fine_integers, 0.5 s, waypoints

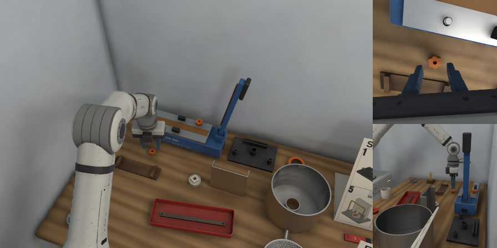R 643 75 55, 0 0 -100, 23 -97 0, 42. Camera -16 -270 1062, 61 19 -77, 29 -96 -1
64258,7486,5542,31185,3620,24,4180

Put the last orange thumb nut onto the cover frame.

64275,7488,1787,31187,3608,21,4180
